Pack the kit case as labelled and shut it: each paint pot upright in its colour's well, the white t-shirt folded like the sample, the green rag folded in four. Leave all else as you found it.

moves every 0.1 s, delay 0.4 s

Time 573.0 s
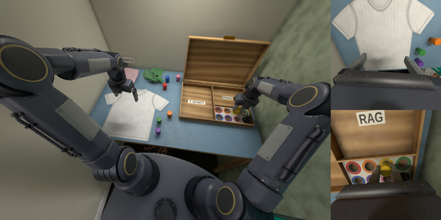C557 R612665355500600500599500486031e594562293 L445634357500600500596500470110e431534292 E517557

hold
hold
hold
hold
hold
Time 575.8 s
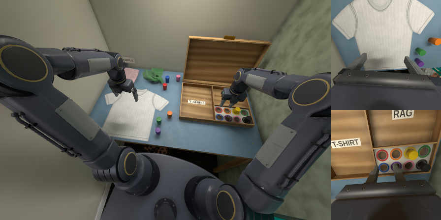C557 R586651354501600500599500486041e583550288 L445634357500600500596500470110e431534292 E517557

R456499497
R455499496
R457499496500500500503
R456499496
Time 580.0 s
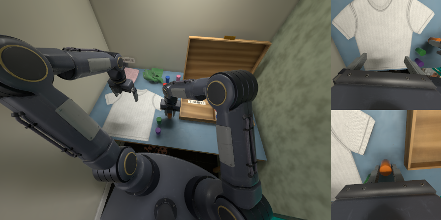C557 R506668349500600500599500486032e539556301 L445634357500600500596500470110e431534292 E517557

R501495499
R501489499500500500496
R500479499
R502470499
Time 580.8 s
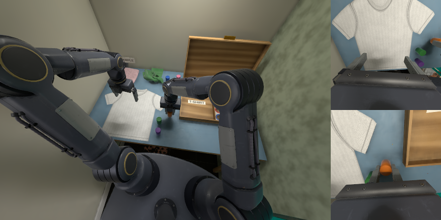C557 R506659349500600500599500486031e540553297 L445634357500600500596500470110e431534292 E517557

R545499502
R545499503
R545499502
R545499502
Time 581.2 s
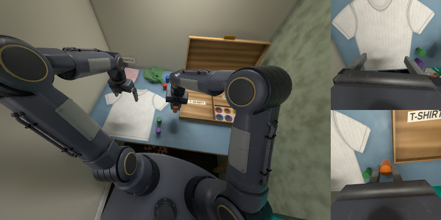C557 R518651350500600500599500486031e549547293 L445634357500600500596500470110e431534292 E517557

R545499503
R544500503
R545499503
R545499502
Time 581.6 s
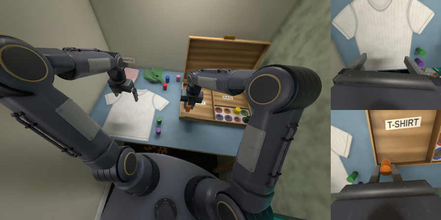C557 R535651351499600500599500486031e557546292 L445634357500600500596500470110e431534292 E517557

R545499502
R545500502
R544500503
R544499503
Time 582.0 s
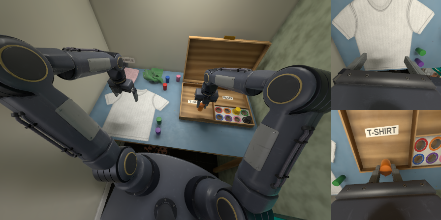C557 R556651353499600500599500486031e569547290 L445634357500600500596500470110e431534292 E517557

R544499502
R545499502
R544500503
R542503503
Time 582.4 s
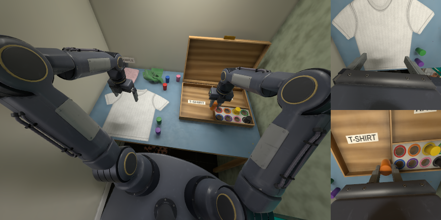C557 R575651355499600500599501486031e578549289 L445634357500600500596500470110e431534292 E517557

R531513501
R518521500
R508520500
R502513500
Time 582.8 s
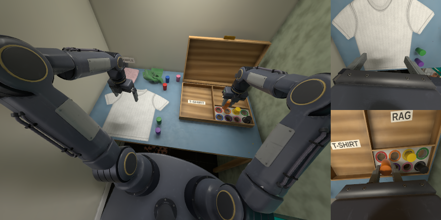C557 R594651356499600500599501486031e585552289 L445634357500600500596500470110e431534292 E517557

R500506499
hold
hold
hold
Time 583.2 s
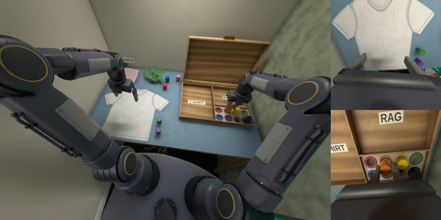C557 R599659356500600500599500486031e588557292 L445634357500600500596500470110e431534292 E517557

hold
hold
R499499499
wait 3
R500500499
R500503500
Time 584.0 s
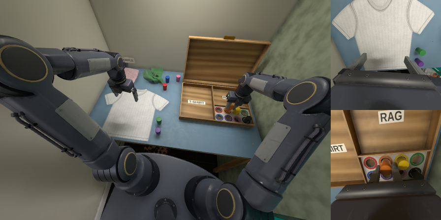C557 R599660356500600500599500486031e588557293 L445634357500600500596500470110e431534292 E517557

R500505500
R500505500
R500504499
R500505499
R500505499
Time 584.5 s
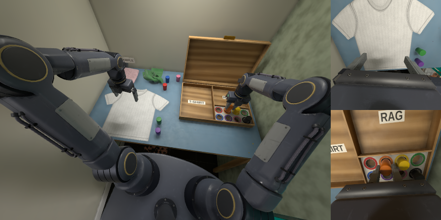C557 R599661357500600500599500486031e588558293 L445634357500600500596500470110e431534292 E517557

R500505499
R500505499
R500505499
R500505499
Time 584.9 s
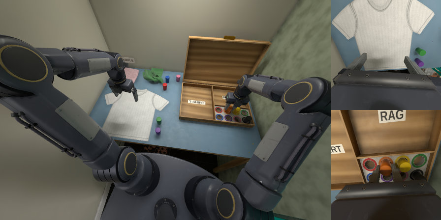C557 R599663357500600500599500486031e588558294 L445634357500600500596500470110e431534292 E517557

hold
R500499499
hold
hold
